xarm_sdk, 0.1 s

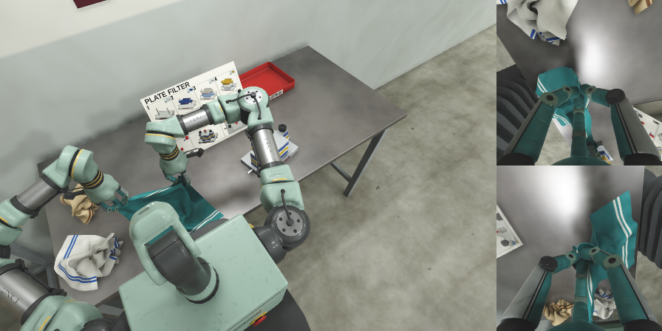R 442 -75 143, 0 0 -100, -71 70 0, 2, tips 0 -6 147, 10 5 147, -6 8 146. L 462 147 159, 0 0 -100, 96 27 0, 0, tips 0 9 146, 2 -5 146, -7 -5 146. Base. Camera -112 -46 913, 50 -27 -82, -54 -84 -5
right.set_servo_cartesian([442.3, -75.1, 143.0, -179.8, -0.2, -134.7])
right.set_gripper_position(11)
right.move_thumb(0.0, -6.1, 147.5)
right.move_index(9.8, 4.6, 147.0)
right.move_middle(-5.9, 7.8, 146.0)
left.set_servo_cartesian([461.8, 147.0, 158.8, -180.0, 0.0, 105.5])
left.set_gripper_position(0)
left.move_thumb(0.0, 9.4, 145.9)
left.move_index(2.2, -4.7, 145.7)
left.move_middle(-7.1, -4.8, 146.0)
base.move(0.0, 0.0, 0.0)

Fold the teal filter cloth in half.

right.set_servo_cartesian([465.7, -74.5, 120.7, -179.7, 0.0, -134.6])
right.set_gripper_position(271)
right.move_thumb(0.0, 27.1, 121.9)
right.move_index(-27.9, -16.8, 110.5)
right.move_middle(27.6, -16.5, 111.0)
left.set_servo_cartesian([487.8, 148.7, 133.1, -180.2, 0.0, 105.6])
left.set_gripper_position(254)
left.move_thumb(0.0, -20.5, 124.4)
left.move_index(-30.2, 17.6, 109.0)
left.move_middle(28.5, 16.0, 111.4)
base.move(0.0, 0.1, 0.0)
